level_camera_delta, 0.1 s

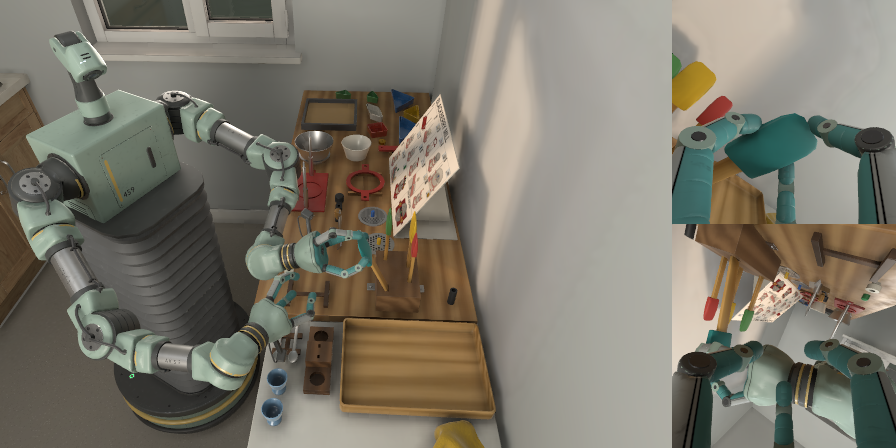R -87 794 651, 49 15 86, -85 -12 51, 48, tips 0 -32 147, 28 16 147, -28 16 147. L 51 705 705, 95 -30 -8, -31 -93 -18, 53, tips 0 35 146, 31 -15 146, -31 -15 146. Base. Camera 959, 0 67 74, 100 0 0

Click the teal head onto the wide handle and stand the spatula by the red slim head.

R500500500500500500501t500500500i500500500m501500500 L517498507494500512485t500495499i488505496m511505497
